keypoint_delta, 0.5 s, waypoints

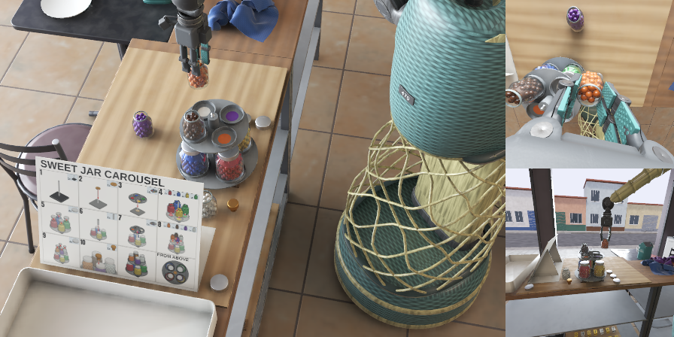R -186 1309 1335, -1 100 0, 46 1 89, 38. Base. Camera 2388, -2 80 60, 100 3 0

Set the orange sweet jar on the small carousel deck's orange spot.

R561453352508500511495500485 B500500500
